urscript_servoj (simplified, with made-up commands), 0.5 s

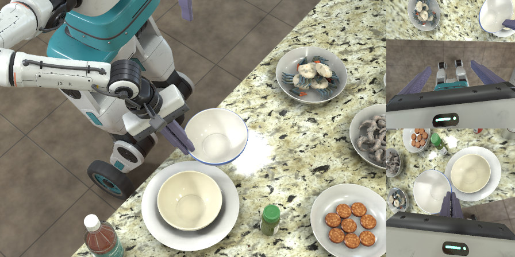R joints -23 121 22 113 111 -53 72, 487 -327 142, 37 15 -91, -55 -76 -35, 3. L joints 129 3 -88 75 -52 102 -103, 371 -42 309, 0 0 -100, 0 -100 0, 128. Torso joints 338. Camera 857 -807 1188, -31 43 -85, 86 51 -5
right: servoj([-0.3938, 2.1035, 0.3914, 1.9641, 1.9300, -0.9322, 1.2543])
right: rq_move(248)
left: servoj([2.2554, 0.0534, -1.5421, 1.3150, -0.9123, 1.7860, -1.7950])
left: rq_move(0)
set_torso([0.338])

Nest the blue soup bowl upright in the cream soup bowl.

right: servoj([-0.2061, 2.0295, 0.2161, 1.9712, 1.8082, -1.0068, 1.5107])
right: rq_move(252)
left: servoj([2.2558, 0.0547, -1.5421, 1.3173, -0.9127, 1.7854, -1.7943])
